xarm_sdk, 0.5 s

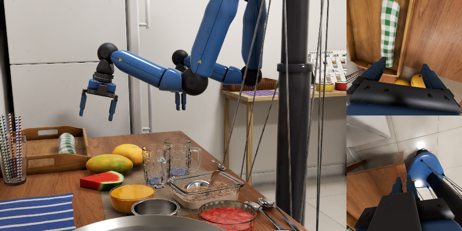R 387 -159 871, 0 1 -100, -83 -56 -1, 16. L 538 317 916, 19 14 -97, -79 -56 -24, 94. Base. Camera -227 1547 1176, 35 -92 -18, -94 -35 -2
right.set_servo_cartesian([386.9, -159.2, 871.4, -179.6, 0.3, -56.1])
right.set_gripper_position(142)
left.set_servo_cartesian([538.5, 317.3, 916.3, -166.2, 0.0, -54.7])
left.set_gripper_position(850)
base.move(0.0, 0.0, 0.0)

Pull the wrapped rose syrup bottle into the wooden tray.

finish()
